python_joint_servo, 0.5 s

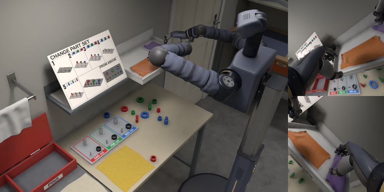R joints 68 46 -58 121 37 -73 51, 579 -125 489, 38 9 -92, 88 27 39, 57, tips 15 11 124, 21 83 125, 4 83 125, -12 83 122, -28 85 110. L joints 115 28 -111 123 46 -88 109, 541 83 487, 38 8 -92, -91 -14 -39, 57, tips 15 -11 125, 21 -83 126, 4 -83 125, -13 -83 122, -28 -85 110. Torso joints 900. Base. Camera -308 1377 1431, 46 -64 -62, -79 -61 4
right.servo_j([1.188, 0.799, -1.015, 2.106, 0.654, -1.274, 0.887])
right.gripper.move(0.057)
right.move_thumb(0.015, 0.011, 0.124)
right.move_index(0.021, 0.083, 0.125)
right.move_middle(0.004, 0.083, 0.125)
right.move_ring(-0.012, 0.083, 0.122)
right.move_little(-0.028, 0.085, 0.110)
left.servo_j([2.009, 0.486, -1.932, 2.151, 0.802, -1.536, 1.898])
left.gripper.move(0.057)
left.move_thumb(0.015, -0.011, 0.125)
left.move_index(0.021, -0.083, 0.126)
left.move_middle(0.004, -0.083, 0.125)
left.move_ring(-0.013, -0.083, 0.122)
left.move_little(-0.028, -0.085, 0.110)
torso.move(0.900)
base.move(0.000, 0.000, 0.000)

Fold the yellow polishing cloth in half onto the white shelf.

right.servo_j([1.144, 0.870, -0.999, 2.169, 0.631, -1.188, 0.878])
right.move_ring(-0.012, 0.084, 0.122)
right.move_little(-0.028, 0.086, 0.110)
left.servo_j([2.009, 0.404, -1.927, 2.223, 0.796, -1.693, 2.030])
left.move_middle(0.004, -0.082, 0.125)
left.move_little(-0.027, -0.085, 0.109)
